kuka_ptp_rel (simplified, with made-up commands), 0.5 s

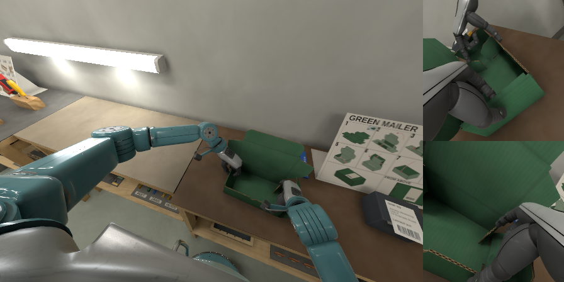R joints 5 18 -33 129 -13 -84 52, 404 -138 63, 14 12 -98, 97 -23 11, 69, tips 16 -9 123, 16 106 123, 6 43 74. L joints 64 30 -80 84 97 -53 -55, 451 46 52, -1 -7 -100, 8 99 -8, 4, tips 17 -35 123, 16 -62 125, 7 -45 63. Torso joints 350. Base. Head 19 47. Camera 128 26 586, 65 22 -73, 32 -95 0

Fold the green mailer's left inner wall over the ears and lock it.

R: PTP_REL {A1 -0.88, A2 1.86, A3 2.00, A4 2.65, A5 2.03, A6 -0.84, A7 -0.75}
R: GRIP(50.2)
R: SET_thumb({thumb_x -0.1, thumb_y -2.8, thumb_z 0.3})
L: PTP_REL {A1 -0.11, A2 0.24, A3 0.02, A4 0.24, A5 -0.03, A6 0.07, A7 -0.05}
L: GRIP(0.0)
L: SET_thumb({thumb_x -0.7, thumb_y 3.6, thumb_z 1.4})
L: SET_index({index_x -1.4, index_y -3.8, index_z 1.2})
